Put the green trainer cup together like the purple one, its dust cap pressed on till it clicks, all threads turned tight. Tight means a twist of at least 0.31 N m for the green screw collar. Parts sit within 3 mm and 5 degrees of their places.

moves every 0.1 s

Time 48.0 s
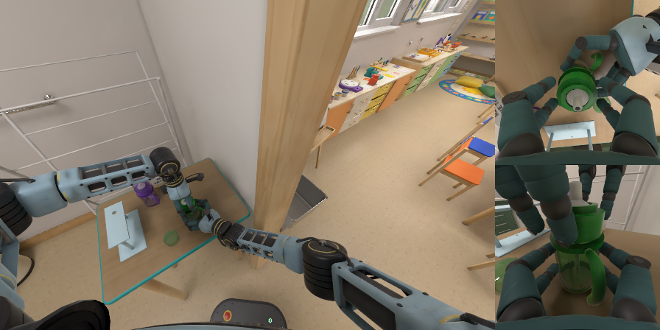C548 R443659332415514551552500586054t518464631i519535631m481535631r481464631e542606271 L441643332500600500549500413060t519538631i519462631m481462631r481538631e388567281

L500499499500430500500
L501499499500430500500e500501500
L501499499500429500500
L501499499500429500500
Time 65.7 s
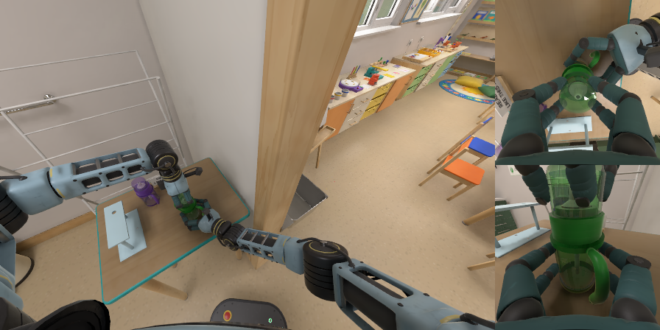C548 R443659332416514552553500585054t519464631i519535631m481535631r481464631e542606271 L441637333500600500544500410029t520523629i519477630m481476630r481524630e388565281

Ri499468490m499468491r499533490 Lt498485495i500526489m500527489r500473489
Ri499468490m499468491r499533490 Lt498482493i500530486m500531486r500469486
Ri499468490m499468491r499533490 Lt499479492i500534483m500535483r500465483
Rt500515498i499475494m499475494r499526494 Lt499483494i500528488m500529488r500471488
Rt500505500i500491499m500491499r500509499 Lt500494498i500510497m500510497r500490497
Rt500499500i500501500m500501500r500499500 Lt500501500i500499500m500499500r500501500
Rt500497500i500503500m500503500r500497500 Lt500503500i500497500m500497500r500503500
Rt500495500i500505500m500505500r500495500 Lt499505500i500495500m500495500r500505500
Rt500494500i500507500m500507500r500494500 Lt499512501i500487500m500488500r500512500
Lt498513501i500486500m500488500r500513500
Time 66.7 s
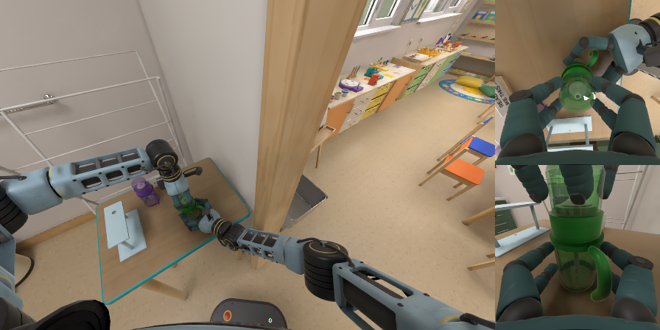C548 R443659332416514552553500585065t519459631i519540631m481540631r481459631e542606271 L441637333500600500544500410041t520529630i519471630m481470630r481530630e388565281

Rt500498500i500503500m500503500r500497500 Lt499509501i500491500m500492500r500508500
Rr500499500 Lt499503501i500497501m500497501r500502501
hold
R501499498t500495500i500506500m500506500r500494500 L501498498t500501500i500499500m500498500r500501500
R506498495t500493500i500507500m500507500r500493500 L501490498r500502500
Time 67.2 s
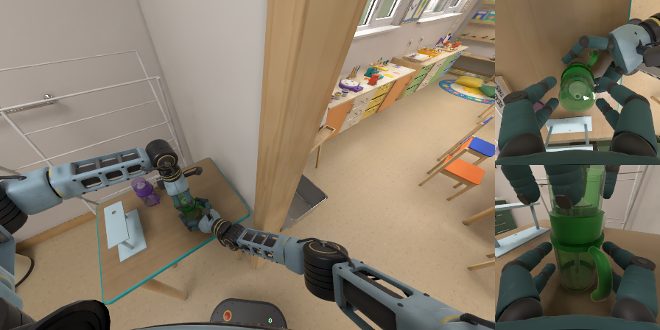C548 R443659332416514552553500585071t519456631i519544631m481544631r481456631e542606271 L441637333500600500544500410059t519538631i519463631m481462631r481537631e388565281

R513498491 L500479498501499500500m500499500
R525496484 L499465497503494500500t500501500i500499500r500501500
R536495477 L495456495506486499500
R543493472 L486457489511473498500
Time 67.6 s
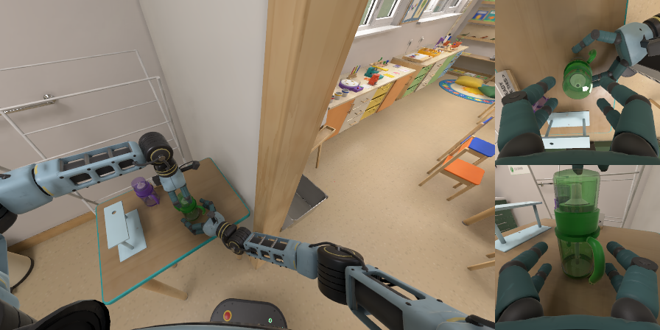C548 R449658328416515552553500585083t519450631i519549631m481549631r481450631e553610268 L441627332500600503550503413061t519539631i519461631m481461631r481539631e386562278

R546490470 L476465483514463496500
R541481473 L472475481514464496500
R533473478 L474484483511471496500
R524472484 L483491489507483497500
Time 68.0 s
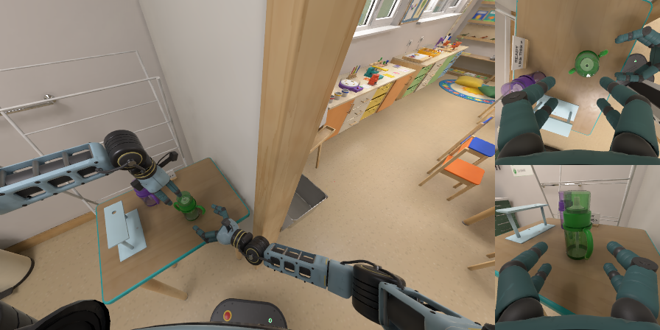C548 R462653320416515552553500585083t519450631i519550631m481550631r481450631e571615260 L432618328500598519579511439062t519539631i519461631m481461631r481539631e377558265

R516476490
R509485495
hold
hold
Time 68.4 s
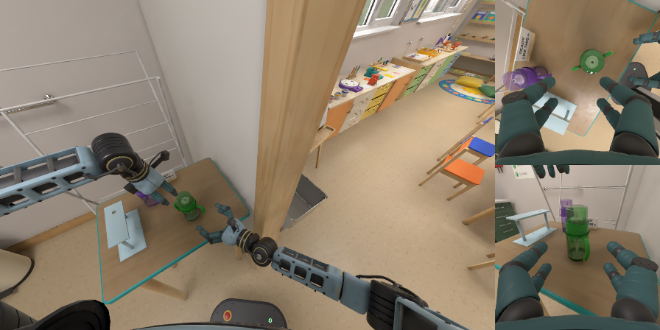C548 R466648318416515552553500585083t519450631i519550631m481550631r481450631e576616253 L430617327501598522583512446062t519539631i519461631m481461631r481539631e376557261

R501498498
hold
hold
hold
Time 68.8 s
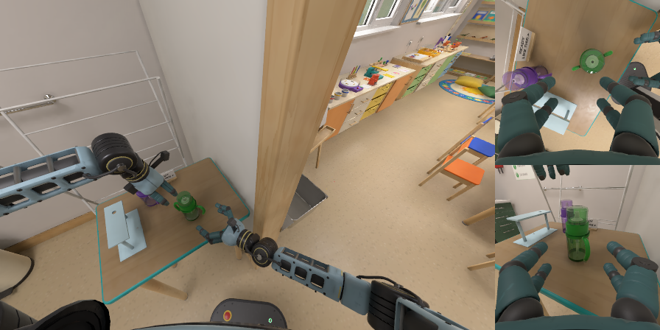C548 R466647317416514552553500585083t519450631i519550631m481550631r481450631e576616253 L430617327500598522583512445062t519539631i519461631m481461631r481539631e376557261

L501499499
hold
hold
hold
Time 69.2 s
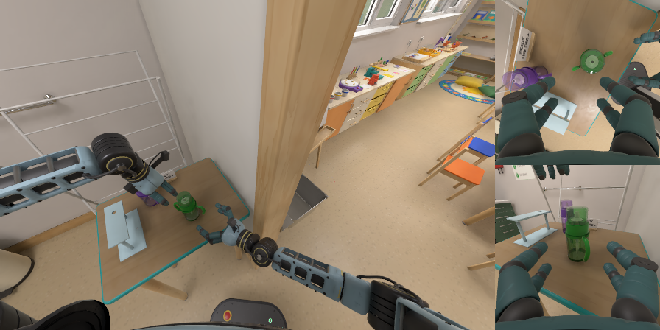C548 R466647317416514552553500585083t519450631i519550631m481550631r481450631e576616253 L430617327500598522583512445062t519539631i519461631m481461631r481539631e376557261

hold
hold
hold
hold
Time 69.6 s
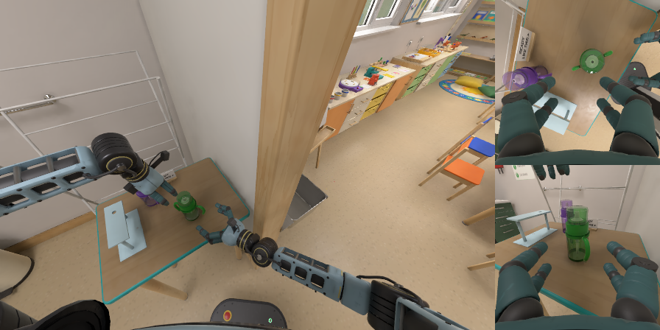C548 R466647317416514552553500585083t519450631i519550631m481550631r481450631e576616253 L430617327500598522583512445062t519539631i519461631m481461631r481539631e376557261

done
